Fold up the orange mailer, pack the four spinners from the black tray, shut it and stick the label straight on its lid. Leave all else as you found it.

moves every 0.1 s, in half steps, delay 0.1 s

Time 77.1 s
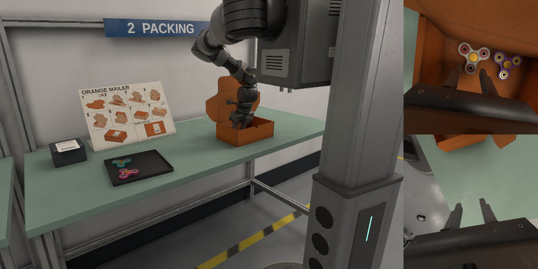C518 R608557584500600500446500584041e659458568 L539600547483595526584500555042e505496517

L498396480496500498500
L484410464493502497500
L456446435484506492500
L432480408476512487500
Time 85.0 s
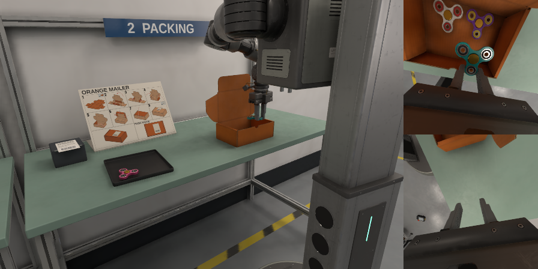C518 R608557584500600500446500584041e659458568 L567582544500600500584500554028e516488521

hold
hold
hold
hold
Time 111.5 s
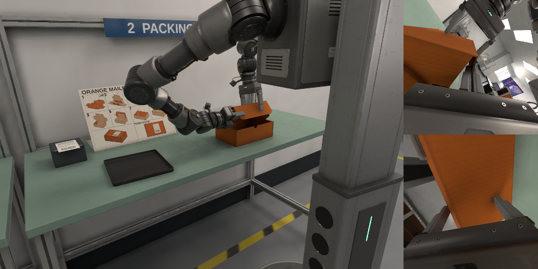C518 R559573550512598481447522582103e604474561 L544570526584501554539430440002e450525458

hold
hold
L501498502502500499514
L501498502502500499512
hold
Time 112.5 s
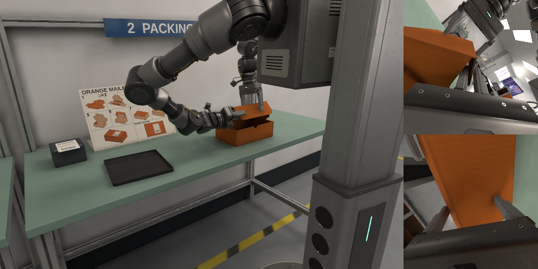C518 R559573550512598482447522582104e605475561 L544570526584500554538431439014e450526458

L452502470500500500503
L447502467500500500503
R500506500503502500492 L442490463500500500512
R501512502509502506500 L430470457e462450446
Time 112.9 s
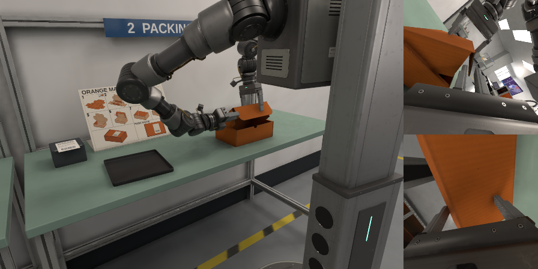C518 R559573550512598482447522582104e605475561 L535570520584500554538431439024e446523451

R500516503514500510483 L414464456498494497500e462446433
R500514503515500511500 L402476459496484491500
R500512503514500510491 L394492462492476486500
R498510504514500510500 L387502465490472483500
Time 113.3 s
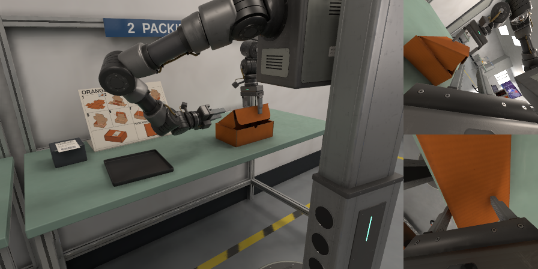C518 R559576550505600492447510584082e607475562 L517564512580498560540428444029e439514438

R498508504513500508492 L387506470490470480503
R496506505513500508500 L386508471492470481500
R500508503513500508497 L386508471492470481500e503502449
R501510502513500508500 L386508471492470481500
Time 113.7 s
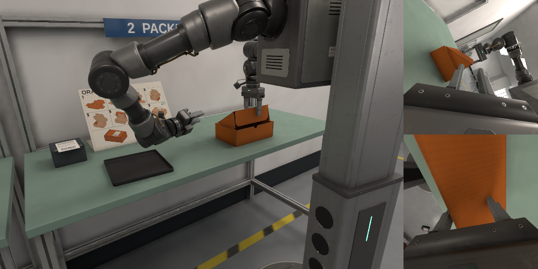C518 R558577551500600501446499584071e609475563 L493565505566494575541419457032e438513422

R503514500514500510500e504502502 L386510468490470480500
R503516498515500511500 L386510468490468483500
R505518497515500511500 L385510469490468483500
R505518494514500510500 L385510469492468481500
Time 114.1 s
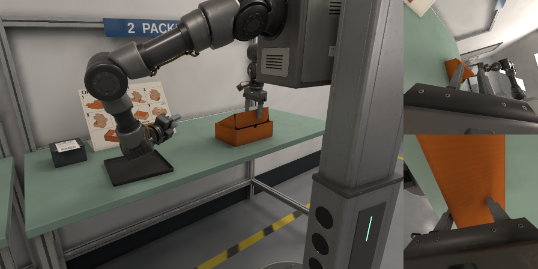C518 R559579550492599512447486583071e610476563 L470567498548492588538412472032e440513413

R505518494513500508506 L385508469492468481500
R507520493512500506500 L385510469492468481500e514512461
R509514491498500497514 L384510468490468480503e516514454
R509502489473500483500 L382512466490468480500e517514456
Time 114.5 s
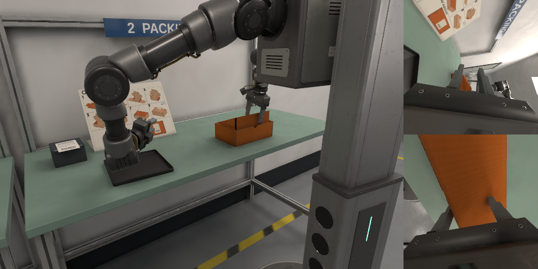C518 R560583549487597520448476582085e610479563 L447569492527493596531406485032e442515406

R509494489461500476510 L384510468490468483500e514510468
R510500486469500480500 L384514468490468483500
R510504486479500488505 L382514466490468483500
R510510486486500490500 L384514465492468481500
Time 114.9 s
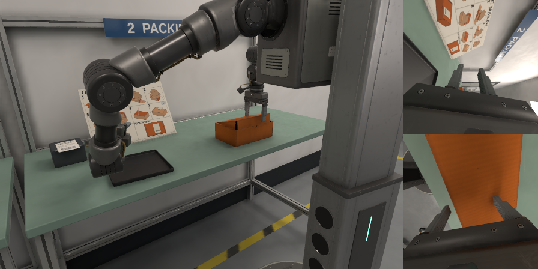C518 R561582547500600501446499584103e610478563 L423571485506498600520402497035e444517399

R508510487486500490500 L383512463490466480500
R507512490486500490500 L383512463489466481500
R505514494487500492500 L383514463490468483500
R503518498491500494500 L382514462490468483500
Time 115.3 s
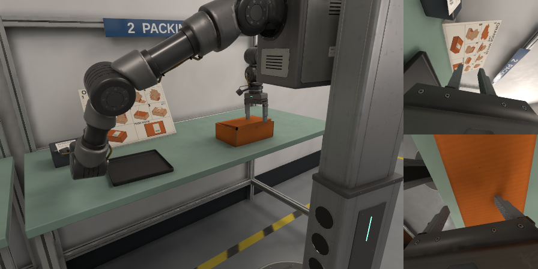C518 R562584545505600492446510584104e609480563 L400573477485506599507401507035e446519398

R503516498494500495503 L382516462489466481500
L382514462489466481500
R503494498496500498503 L409514469492474486500
R502470499 L451510486497484492500
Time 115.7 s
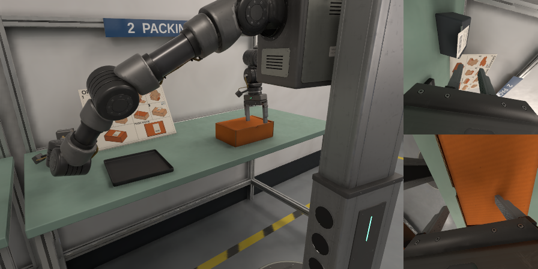C518 R563585544507599490447512584107e607482562 L376575469466515593493401514035e447522400

R500454503497508500500
R495452506500522503500
R492462513500538503500
R485472520499554506500
